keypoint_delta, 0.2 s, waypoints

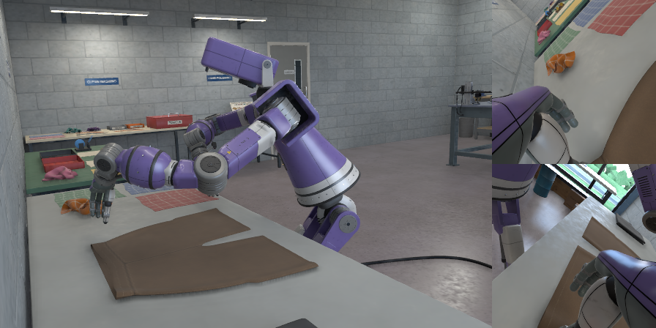R -148 372 1491, 0 100 0, 48 -1 -88, 52, tips 15 13 124, 21 80 125, 4 81 125, -12 81 122. L -461 366 1201, -15 98 -8, 49 0 -87, 52, tips 15 -13 124, 21 -80 125, 4 -81 125, -12 -81 122. Base. Camera 1257, -1 18 98, 100 5 0

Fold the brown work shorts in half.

R500512500498499506502501498t500500500i500500500m500500500r500500500 L490514488509502508513502500t500500500i500500500m500500500r500500500 B500500500
